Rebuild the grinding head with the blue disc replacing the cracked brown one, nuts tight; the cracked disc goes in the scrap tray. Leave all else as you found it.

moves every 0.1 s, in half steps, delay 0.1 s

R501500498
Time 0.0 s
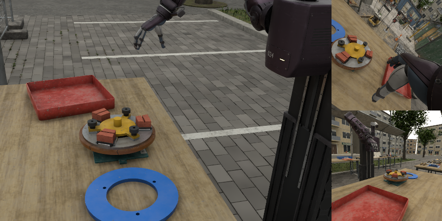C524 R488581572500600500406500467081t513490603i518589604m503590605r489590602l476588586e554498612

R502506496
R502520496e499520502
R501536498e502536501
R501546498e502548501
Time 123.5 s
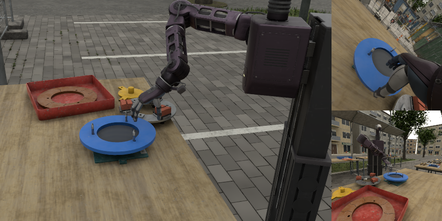C524 R489630527494600499404495471072t512497604i517581605m504581605r489583602l477582589e517552592

R524476595506502478500e559468582
R526490605506502478500e570500592
R526500605506502477500e576518593
R526502605505502476500e579520581
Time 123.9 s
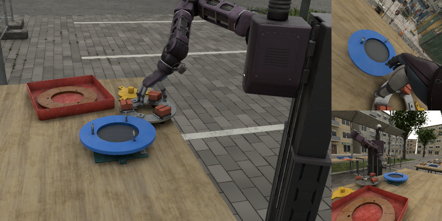C524 R494623546508600502404509473072t512497604i517581605m504581605r489582602l477582589e529545609

R526500605506500477500e580516570
R526500605506500477500e580518561
R526502605506502477500e571514546
R526506600506502477500e563518536
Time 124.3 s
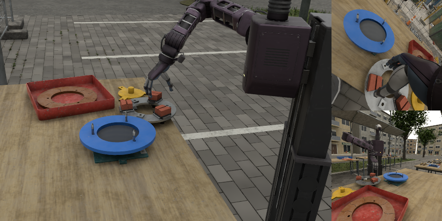C524 R500623569525597506407526474072t512497604i517581605m504581605r489582602l477582589e546549624

R522528585507500481500e546530525
R517550563505500485500
R511554534
R504542511
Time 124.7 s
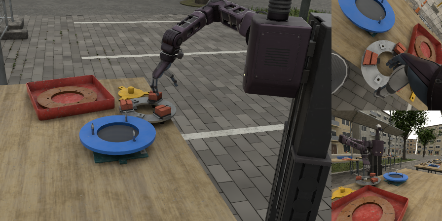C524 R505629587539592508411540476072t512497604i517581605m504581605r489582602l477582589e556554630

R501522498
hold
hold
hold
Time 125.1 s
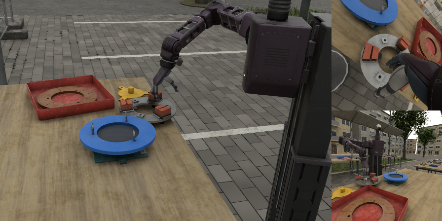C524 R505635589540591509412541476072t512497604i517581605m504581605r489582602l477582589e555557630

R499514497502500501500t500505500i500495500m500495500r500496500l500496502
R498530499
R498542499502500501500t500505500m500495500r500496500l500496502
R498546499503500503500t500501500i501500500m499500500r500495500l500497501
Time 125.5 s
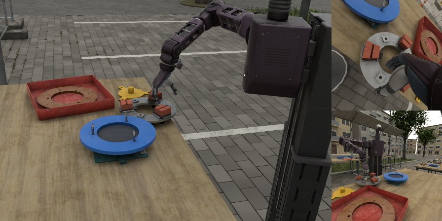C524 R505639589540591510412541477063t513501604i517577605m504577605r489579602l477579590e554558630

R501542498t501513500i500494500m500497500
R501534498t500503500i500497500e500526500
R503528499t501515499i500492500m500495499
R504522500t500496500i500501500m500499500r500499500
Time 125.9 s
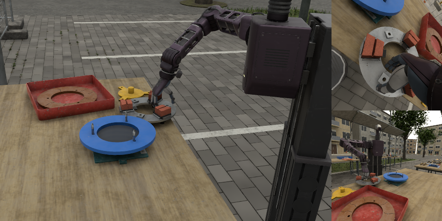C524 R505648589538592510411540477053t513509605i518573605m504574605r489575602l477576591e552563629

R509512500i500501500
R512506499
R509502500
hold
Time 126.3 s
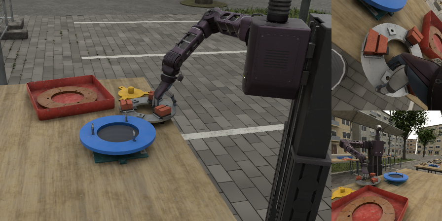C524 R507650589538592510411540477055t513506605i518573605m503574605r489574602l477576591e553565629

Rl500498501
hold
hold
Rl500499500
hold
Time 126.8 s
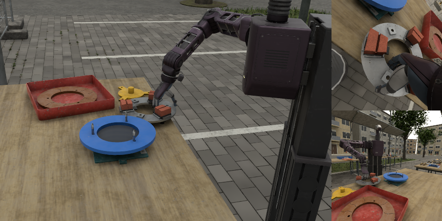C524 R507650589538592511411540477056t513505605i518573605m503574605r489574602l477575592e553565629

R503500499l499500500
hold
R503500499
Rl498501500
hold
Rt500511500i500489500m500488500r500488500l499501500
hold
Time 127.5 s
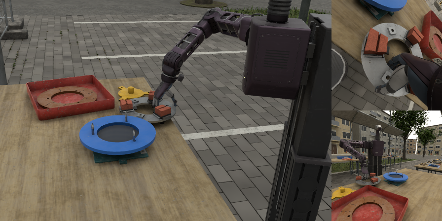C524 R507650589538592511411540477056t513505605i518573605m503574605r489574602l477576591e553565629

Rt500511500i500492500m500488500r500492500
Rt500510500i500504500m500488500r500504499
Rt500510500m500497500
Rt500507499i500494499m500498499r500498499l500499500
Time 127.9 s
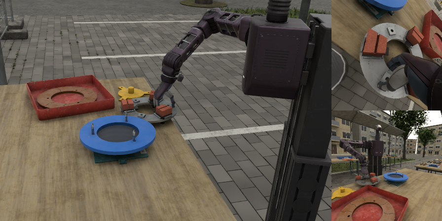C524 R507651590539592511411540477036t513515605i518566606m503561606r489567603l477576591e553565629

Rt502524492i499481496m500493496r500496500
Rt505538482i499472493m500486494r501494500l500497501
Rt506543478i499474493m501484494r501494499l500497501
Rt506543477i500473492m501483494r500493499
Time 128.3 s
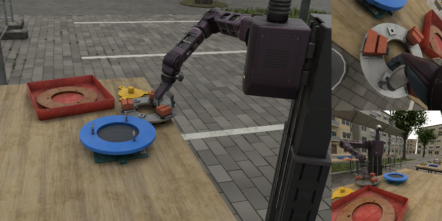C524 R507650590539591511411541477032t512518604i517564605m503561605r489568602l477575592e553565629

R499500497l500499500
hold
R497500497r500494499
hold
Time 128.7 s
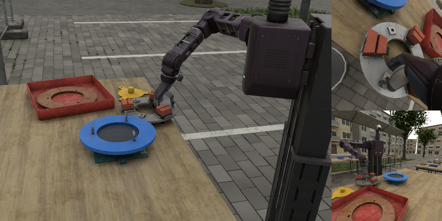C524 R507651590540591511412541477030t513519604i518563605m504558605r489566602l477573592e552565629

hold
R499500497
R499502497
hold
R499500497499500502500m500487495l500499500
